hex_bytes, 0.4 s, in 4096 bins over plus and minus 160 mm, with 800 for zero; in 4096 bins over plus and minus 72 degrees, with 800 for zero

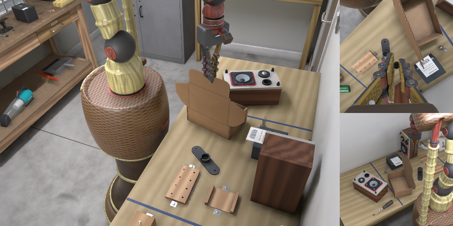R 102 587 860, -1 100 -1, 89 2 46, 8. Base. Camera 935, -5 66 75, 100 7 0

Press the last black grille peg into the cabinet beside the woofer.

A20B287238067FC746F3E800800800
